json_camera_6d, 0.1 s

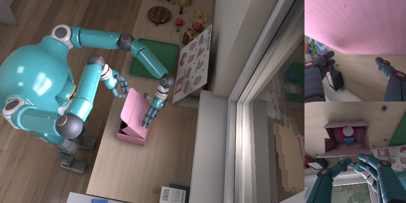R -136 -44 1348, 43 51 74, 22 -86 46, 16, tips 0 -17 145, 12 15 147, -12 17 147. L -12 101 1457, -36 86 37, 36 -24 90, 100, tips 0 59 146, 12 -58 147, -12 -58 147. Base. Camera 2234, 3 -51 -86
{"right": {"position": [-0.136, -0.044, 1.348], "rotation": [-0.874, 0.038, 0.484, 0.219, -0.858, 0.464], "gripper": 0.016, "thumb": [0.000, -0.017, 0.145], "index": [0.012, 0.015, 0.147], "middle": [-0.012, 0.017, 0.147]}, "left": {"position": [-0.012, 0.101, 1.457], "rotation": [-0.861, -0.457, 0.222, 0.360, -0.239, 0.902], "gripper": 0.100, "thumb": [0.000, 0.059, 0.146], "index": [0.012, -0.058, 0.147], "middle": [-0.012, -0.058, 0.147]}, "base": [0.000, 0.000, 0.000]}

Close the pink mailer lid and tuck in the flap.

{"right": {"position": [-0.130, -0.036, 1.357], "rotation": [-0.870, 0.040, 0.492, 0.223, -0.858, 0.463], "gripper": 0.007, "thumb": [0.000, -0.012, 0.145], "index": [0.012, 0.009, 0.147], "middle": [-0.012, 0.011, 0.147]}, "left": {"position": [-0.015, 0.101, 1.460], "rotation": [-0.865, -0.446, 0.230, 0.355, -0.218, 0.909], "gripper": 0.100, "thumb": [0.000, 0.059, 0.146], "index": [0.012, -0.058, 0.147], "middle": [-0.012, -0.058, 0.147]}, "base": [0.000, 0.000, 0.000]}
